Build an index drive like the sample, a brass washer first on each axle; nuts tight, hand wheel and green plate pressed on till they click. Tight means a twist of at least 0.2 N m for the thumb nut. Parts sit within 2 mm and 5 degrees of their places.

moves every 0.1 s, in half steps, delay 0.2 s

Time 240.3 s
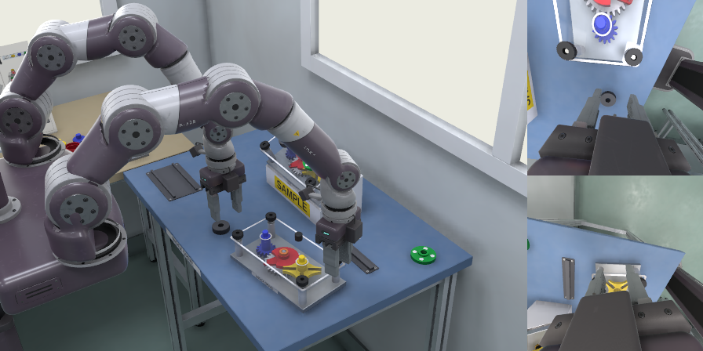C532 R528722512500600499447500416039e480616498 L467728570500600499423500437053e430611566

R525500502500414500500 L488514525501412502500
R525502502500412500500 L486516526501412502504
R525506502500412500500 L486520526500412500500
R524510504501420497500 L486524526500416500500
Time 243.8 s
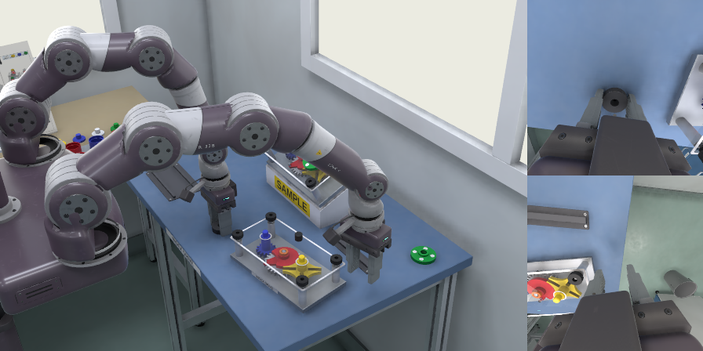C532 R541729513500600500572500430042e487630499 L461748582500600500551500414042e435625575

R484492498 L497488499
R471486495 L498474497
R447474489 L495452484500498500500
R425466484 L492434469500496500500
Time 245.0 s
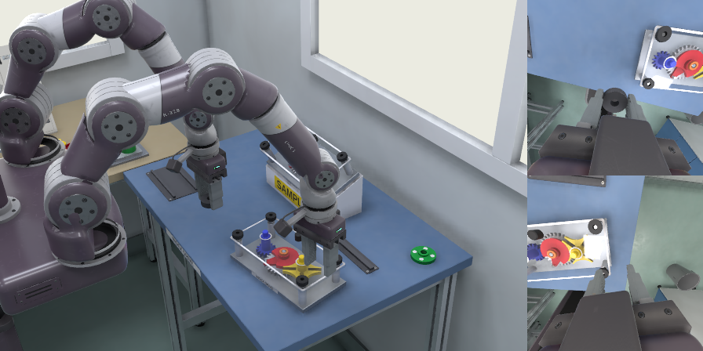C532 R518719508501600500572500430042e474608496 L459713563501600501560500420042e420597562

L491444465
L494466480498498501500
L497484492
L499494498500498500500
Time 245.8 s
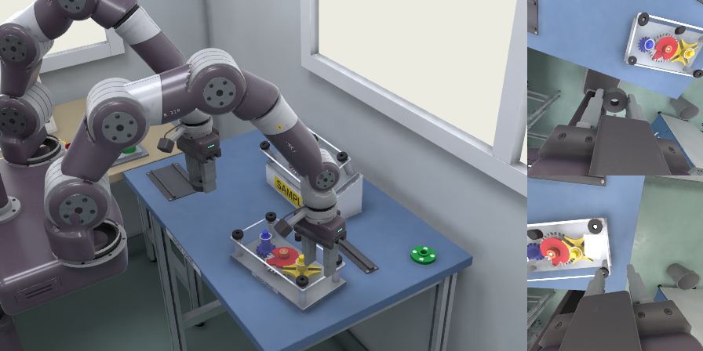C532 R518719508500600500572500430042e474608496 L458696552500600500565500424042e409587557

B520500500
L502502503 B533500500
B544500500
B551500500
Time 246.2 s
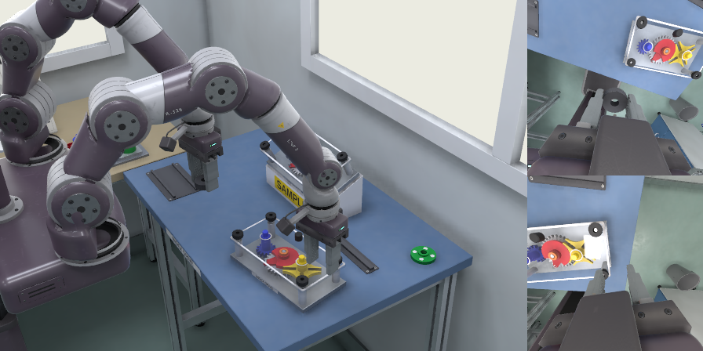C532 R520718509501600501572500430042e478608498 L460695554501600501565500424042e413587559

B554500500
B553500499
B548500499
B538500500
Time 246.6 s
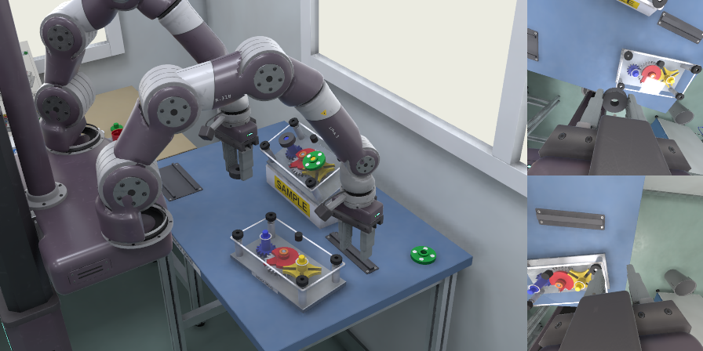C532 R540719521500600500572500430042e496608509 L480696565500600500565500424042e432587570

B526500500
B512500500
hold
hold
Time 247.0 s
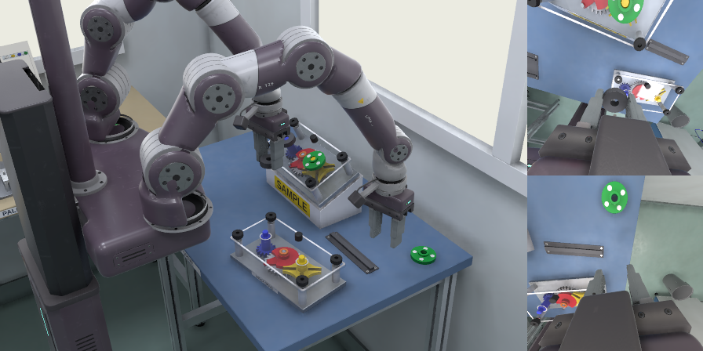C532 R555719530500600500571500430042e511608518 L495696574500600500565500424042e446587578

hold
hold
hold
hold
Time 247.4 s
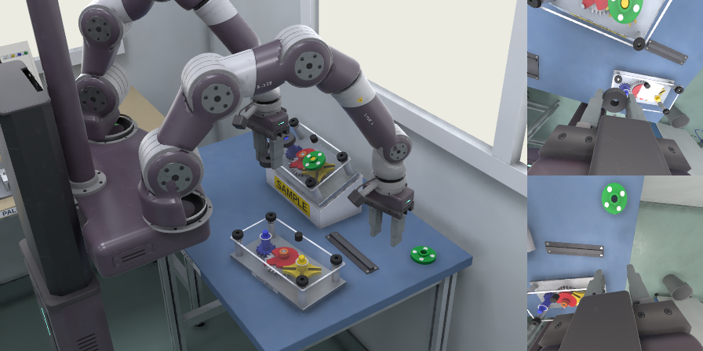C532 R555718529500600500571500430042e511608518 L494695574501600500564500424042e447587579

hold
R506504506 L493508490
R520514516 L492522481
R540528529 L492542467
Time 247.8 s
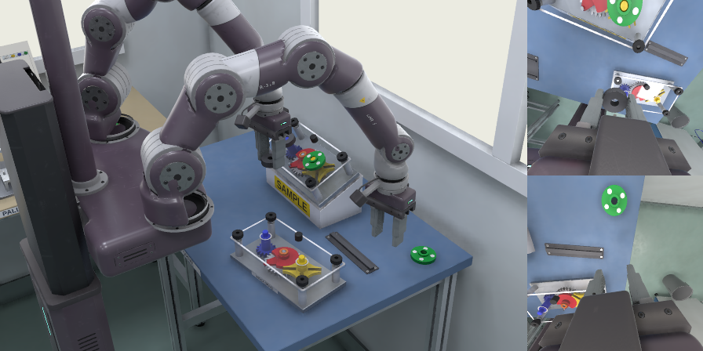C532 R555719530500600500572500430042e511608518 L495696574500600500565500424042e447587579

R558540541 L490558452
R567548547 L485570441
R570550548 L481574438
R563550545 L483572444
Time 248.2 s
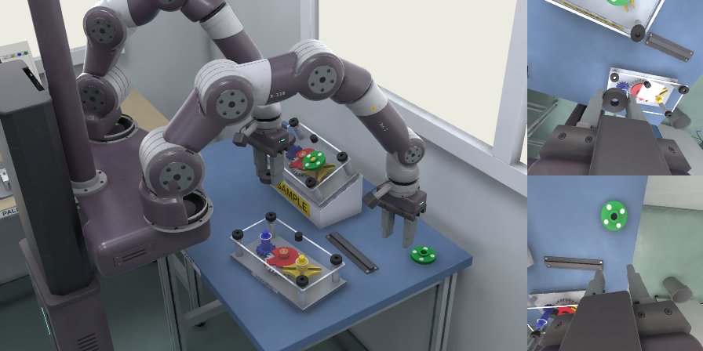C532 R564725535500600500571500430042e517618522 L494705567500600501565501424042e451592574

R551548538 L486564454
R536536526 L490546471
R519524514 L493528486
R504510507 L494512494
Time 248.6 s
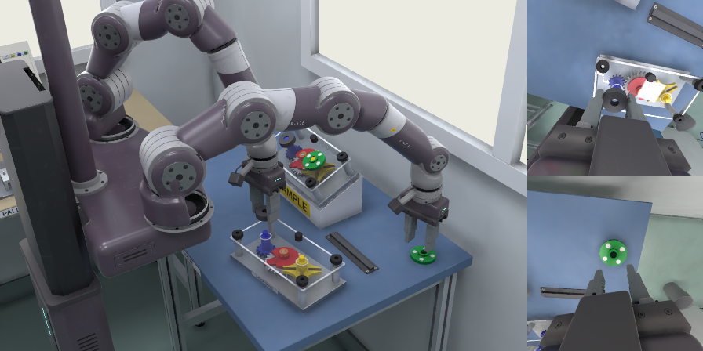C532 R578737545499600500571501430042e525639527 L491721555500600501565501424042e458602565

L494502499
hold
hold
hold
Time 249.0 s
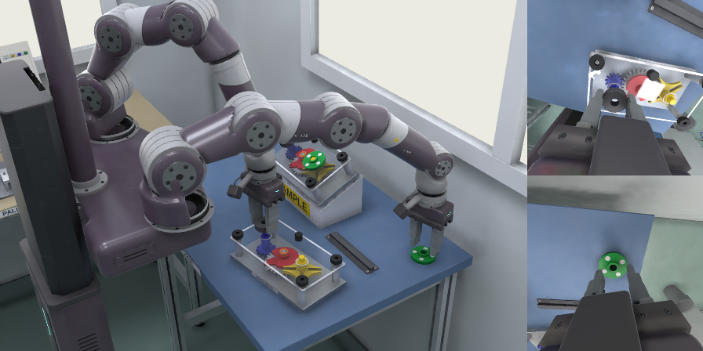C532 R581740547500600500571500430042e525645528 L490725552500600500564500424042e459605563

hold
R498498501
hold
hold
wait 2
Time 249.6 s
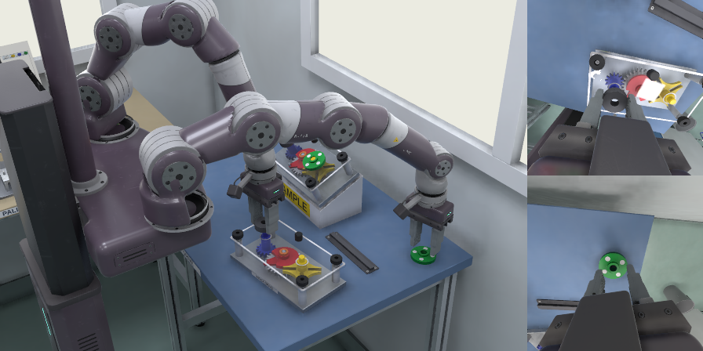C532 R581740547500600500572500430042e526645528 L490725552500600500564500424042e459605563

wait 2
R498508504 L499506503
R497518507 L502512506501500502500
R497520507 L500514507
R498518504 L499514503
R497510502 L497512499
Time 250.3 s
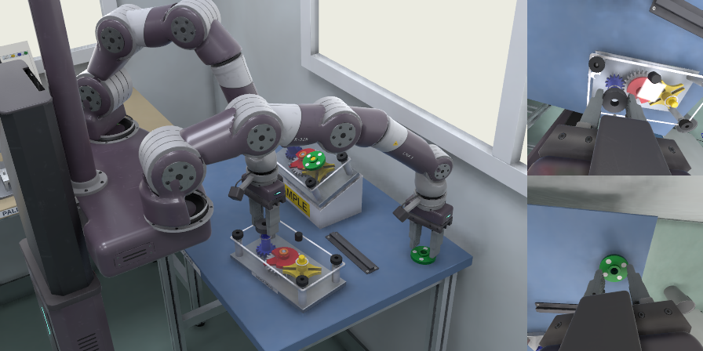C532 R581743548500600500571500430042e526648528 L490727553499600501564501424042e460607563

L496512501
L496512501
L498512501
hold
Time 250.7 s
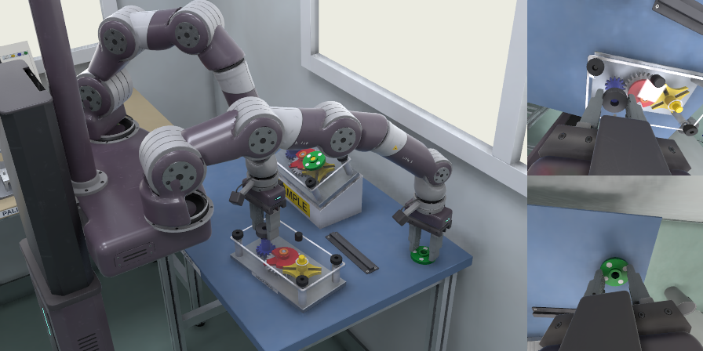C532 R581745548500600500572500430042e526650528 L490730553499600501564501424042e461609563

hold
R497498499500500500460
R497498499500500500460
R497498499500502500461
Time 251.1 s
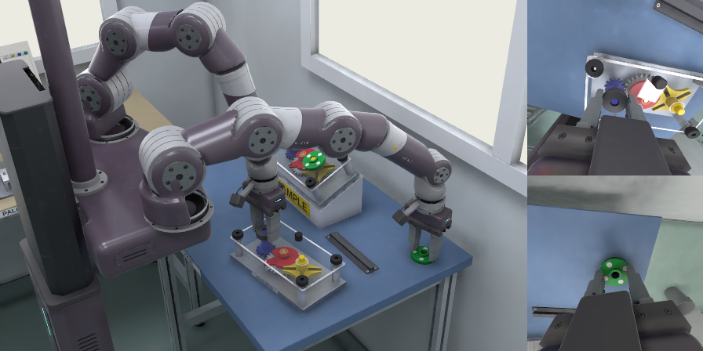C532 R581745548500600500572500430042e526650528 L490731553500600501564501424042e462610562

hold
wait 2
L497508499
L497514499
R498498501 L498520501
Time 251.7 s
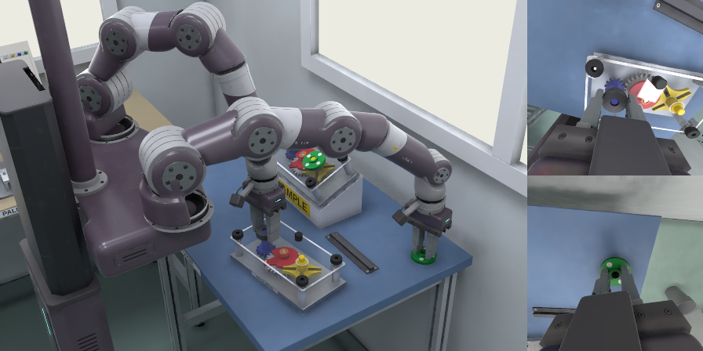C532 R581745548500600500571500430023e526650528 L490731553500600501564501424042e462610562

L498524501
L498524501
hold
R500500500 L500500500
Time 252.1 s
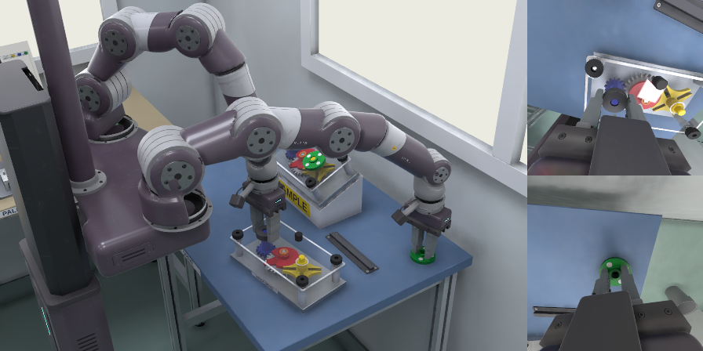C532 R580745548500600500571500429023e526651528 L490731553500600501564501424042e463611562

hold
hold
hold
hold
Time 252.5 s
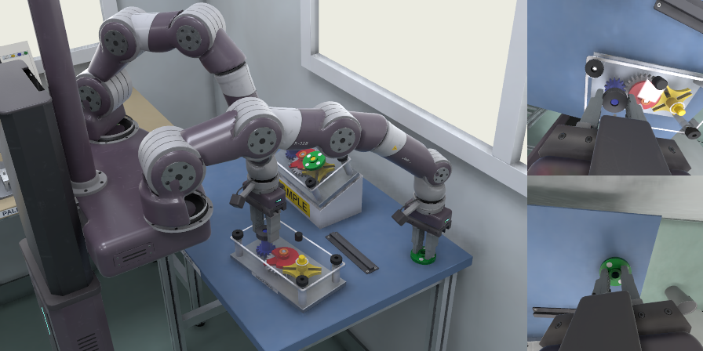C532 R581745548500600500571500429023e526650528 L491731553499600501564501424042e462611562

hold
L500498500
L500496500
L500494500499500498500
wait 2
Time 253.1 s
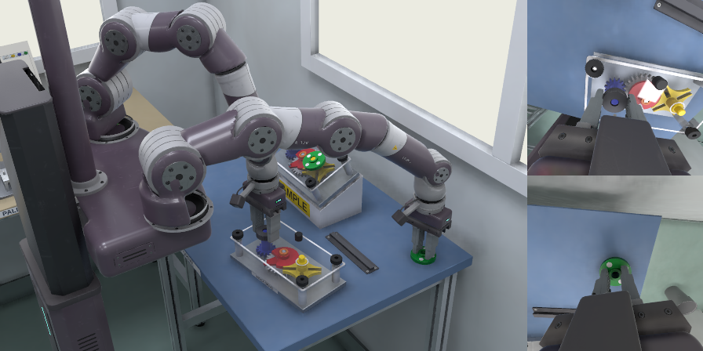C532 R581745548500600500571500430023e526650528 L490731553499600501564501424042e462611562

hold
L500500500
hold
L500500500
L500500500501500497511
hold
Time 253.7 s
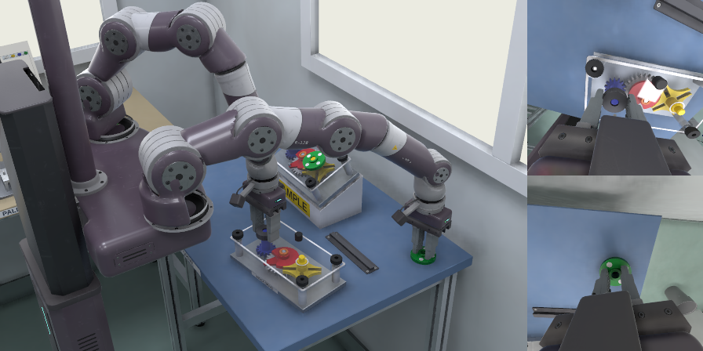C532 R581745548500600500571500430023e526650528 L491731553499600500564501424042e462610562

hold
hold
R498498501 L496496501
R497490499 L496486501
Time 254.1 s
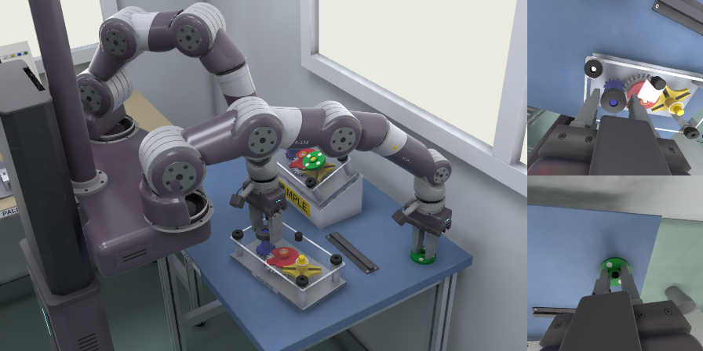C532 R581745548500600500571500430023e526650528 L491731553500600501564500424053e462610562

R493476500 L497474502
R475460495500504500500 L493462507
R453448490500510500500 L487454516
R432436487500514500500 L478438531
